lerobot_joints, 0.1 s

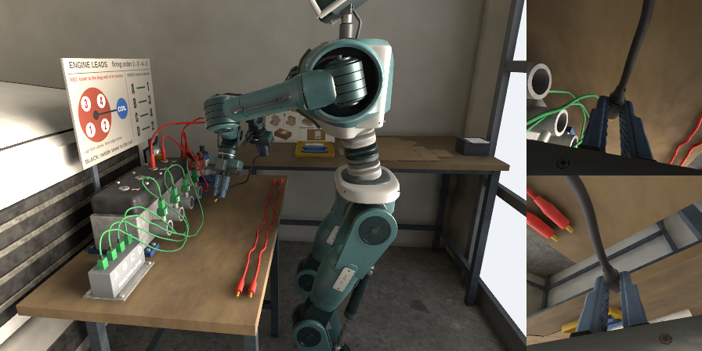R joints 85 71 -117 118 58 -93 -18, 323 -433 126, -11 -53 -84, 95 -29 6, 14. L joints 77 -7 -109 75 70 -92 -15, 420 -24 90, 16 38 -91, -97 23 -8, 14. Torso joints 448. Base. Camera 117 1041 512, 13 -94 -31, -99 -13 -2
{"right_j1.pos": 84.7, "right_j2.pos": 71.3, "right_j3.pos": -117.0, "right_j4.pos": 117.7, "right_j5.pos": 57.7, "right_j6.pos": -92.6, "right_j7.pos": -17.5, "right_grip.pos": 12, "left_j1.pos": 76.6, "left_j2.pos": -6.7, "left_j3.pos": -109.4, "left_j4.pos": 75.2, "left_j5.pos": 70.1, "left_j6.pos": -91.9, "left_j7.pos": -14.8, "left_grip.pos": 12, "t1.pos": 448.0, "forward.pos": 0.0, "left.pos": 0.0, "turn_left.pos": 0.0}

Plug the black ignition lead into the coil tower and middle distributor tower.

{"right_j1.pos": 88.3, "right_j2.pos": 76.3, "right_j3.pos": -112.7, "right_j4.pos": 118.6, "right_j5.pos": 61.9, "right_j6.pos": -90.0, "right_j7.pos": -19.1, "right_grip.pos": 0, "left_j1.pos": 79.1, "left_j2.pos": -3.6, "left_j3.pos": -104.3, "left_j4.pos": 78.7, "left_j5.pos": 71.1, "left_j6.pos": -89.4, "left_j7.pos": -11.1, "left_grip.pos": 0, "t1.pos": 447.5, "forward.pos": 0.0, "left.pos": 0.0, "turn_left.pos": 0.0}
